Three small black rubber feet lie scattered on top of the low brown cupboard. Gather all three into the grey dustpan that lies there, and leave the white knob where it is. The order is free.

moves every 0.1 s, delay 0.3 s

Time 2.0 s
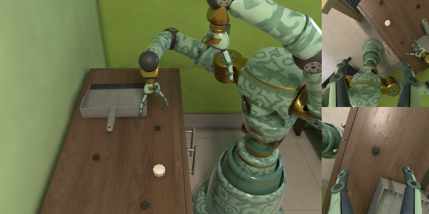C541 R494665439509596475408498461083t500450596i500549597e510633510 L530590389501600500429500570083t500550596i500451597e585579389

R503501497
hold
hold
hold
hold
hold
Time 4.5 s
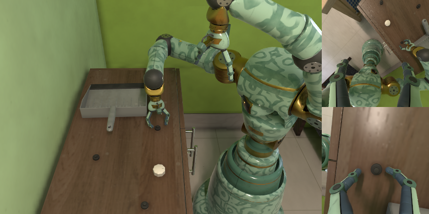C541 R497676431508596475404500473040t500471596i500522597e505636504 L530590389501600500429500570083t500550596i500451597e585579389

R501502500t500496501
R501502500
R501502500
R502502500i500501500
R501502500
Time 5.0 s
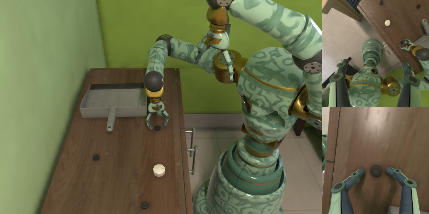C541 R497677431508596475404500473036t500476596i500523597e505637504 L530590389501600500429500570083t500550596i500451597e585579389

hold
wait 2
Rt500510500i500490500
Rt500502500i500496500
Rt500502500i500496500
R502499500t500502499i500496499
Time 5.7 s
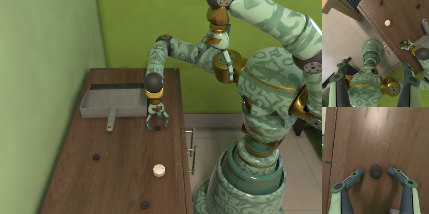C541 R497679431508596475404500473037t500475596i500524597e505637504 L530590389501600500429500570083t500550596i500451597e585579389

Ri500496499
hold
hold
Rt500503501i500498501
Ri500498501
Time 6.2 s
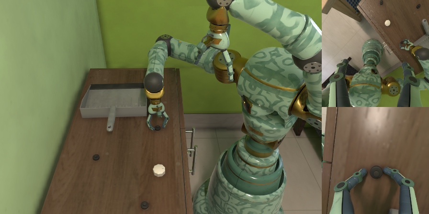C541 R497679431508596475404500473027t500481596i500518596e505637504 L530590389501600500429500570083t500550596i500451597e585579389

Rt500500501i500500501
Rt500502499i500496499
Rt500502499
Ri500496499
hold
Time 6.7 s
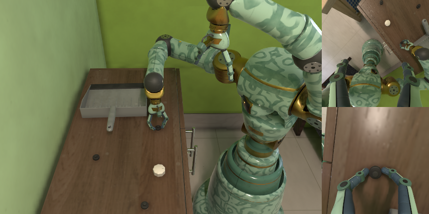C541 R497679431508596475404500473020t500484596i500515597e505637504 L530590389501600500429500570083t500550596i500451597e585579389

hold
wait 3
R501493500
R501486501
R501481502
R501480503
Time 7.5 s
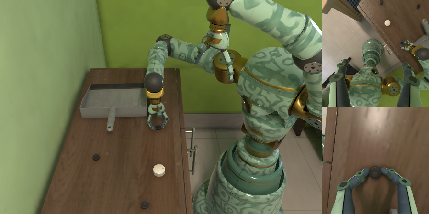C541 R497679431508596475404500473018t500485596i500514596e505637504 L530590389501600500429500570083t500550596i500451597e585579389

R501486502
hold
hold
R501499500
R501497500500501500500
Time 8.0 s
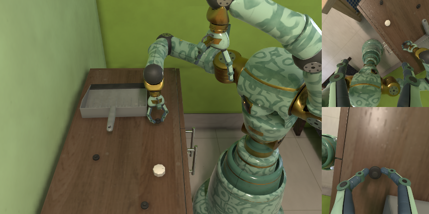C541 R497671432507596475404500473018t500485596i500513596e505636504 L530590389501600500429500570083t500550596i500451597e585579389

R500487501500503501500
R497477504500505501500
R488472512501507500500
R479473521501509500500
R470482529500510500500
R465491534500510500500
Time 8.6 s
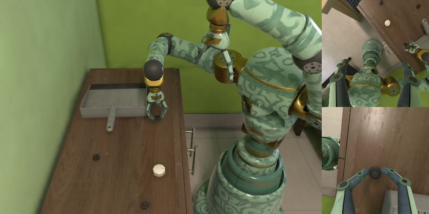C541 R496667432506596474403500475018t500485596i500513596e505635504 L530590389501600500429500570083t500550596i500451597e585579389

R463497535500511500500
R463499535500511501500
R463500536500511501500
R463501536500511500500
R465508533500511500500
